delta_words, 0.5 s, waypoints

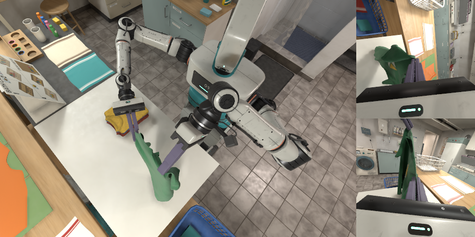R -126 688 243, 29 16 -94, -95 -5 -30, 3. L -7 515 91, -52 68 -52, -50 -74 -46, 2. Base. Camera 980, 6 90 44, 100 -7 0

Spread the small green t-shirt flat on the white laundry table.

R left 11 up 36 away 15 tipaway 6 tipleft 16 open 3 L right 8 down 4 near 1 tipaway 0 open 1 B500500500
